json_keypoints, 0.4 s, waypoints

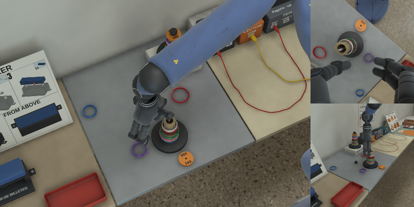R 646 113 144, -1 0 -100, -36 93 1, 55, tips 0 -39 164, 15 39 166, -15 39 166. Base. Camera 46 493 1584, 40 -27 -88, -61 -79 -3
{"arm": {"points": [647.1, 112.8, 264.2, 659.6, 78.0, 144.0, 632.6, 148.5, 144.5], "thumb": [0.0, -39.4, 164.5], "index": [15.2, 38.5, 165.9], "middle": [-15.2, 38.6, 165.8]}, "base": [0.0, 0.0, 0.000]}

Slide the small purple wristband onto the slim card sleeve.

{"arm": {"points": [655.9, 157.7, 179.8, 675.8, 126.4, 59.5, 636.3, 190.8, 60.0], "thumb": [0.0, -39.9, 165.0], "index": [15.2, 38.4, 166.0], "middle": [-15.2, 38.4, 165.5]}, "base": [-0.2, 0.0, 0.000]}
